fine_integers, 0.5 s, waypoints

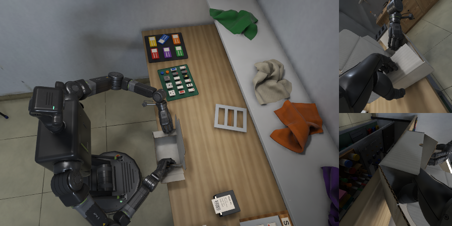R 492 -117 831, 83 2 -56, -2 100 0, 0, tips 13 41 124, 21 54 125, 3 52 125, -12 51 121, -28 50 109. L 484 117 914, 15 -12 -98, 1 99 -12, 55, tips 15 -10 124, 21 -77 125, 4 -84 125, -13 -84 122, -27 -86 110. Base. Camera 362 -473 2234, 11 46 -88, 98 -17 3
49188,-11704,83109,-247,21670,147,0,1335,4113,12409,2108,5398,12522,321,5214,12466,-1238,5131,12110,-2802,4994,10937,48363,11652,91380,15,29807,-1820,5520,1512,-1001,12440,2074,-7687,12491,395,-8357,12487,-1283,-8446,12177,-2702,-8591,10954,0,0,0

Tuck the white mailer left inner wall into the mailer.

49225,-12060,81962,-231,21613,80,0,1872,7344,10745,2006,3818,11848,463,4243,12000,-1201,4906,12018,-2770,5066,10931,48337,9572,88991,-123,29862,616,5939,1548,-1041,12441,2118,-8691,12539,394,-8311,12539,-1283,-8347,12177,-2711,-8466,10954,18,-7,-2
